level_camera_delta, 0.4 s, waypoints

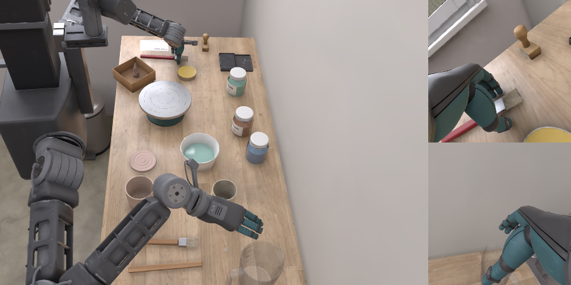R 135 965 559, 41 87 26, 84 -25 -48, 91, tips 15 -6 125, 21 100 126, 4 100 125, -13 100 122. L -67 1234 1513, -1 100 0, 1 0 -100, 50, tips 15 -15 124, 21 -79 125, 4 -79 125, -12 -80 122. Base. Camera 1249, 5 77 64, 100 -7 0

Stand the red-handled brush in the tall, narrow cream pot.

R500500500500500500499i500501500m500500500r500500500 L500501500500500500481t500488500i500512500m500512500r500512500 B500500500
